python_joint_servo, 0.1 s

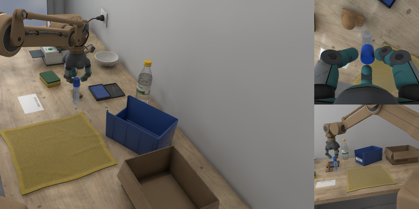R joints 1 62 112 0 90 134, 763 -11 988, 0 0 -100, -70 -71 0, 34, tips 0 -28 119, 23 13 119, -24 14 120. Torso joints 166. Camera -256 -509 1686, 81 11 -58, 25 -96 16
arm.servo_j([0.015, 1.084, 1.953, 0.000, 1.572, 2.332])
arm.gripper.move(0.034)
arm.move_thumb(0.000, -0.028, 0.119)
arm.move_index(0.023, 0.013, 0.119)
arm.move_middle(-0.024, 0.014, 0.120)
torso.move(0.166)

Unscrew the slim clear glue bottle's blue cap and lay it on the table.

arm.servo_j([0.015, 1.092, 1.960, 0.000, 1.572, 2.331])
arm.gripper.move(0.027)
arm.move_thumb(0.000, -0.024, 0.119)
arm.move_index(0.019, 0.011, 0.119)
arm.move_middle(-0.020, 0.011, 0.120)
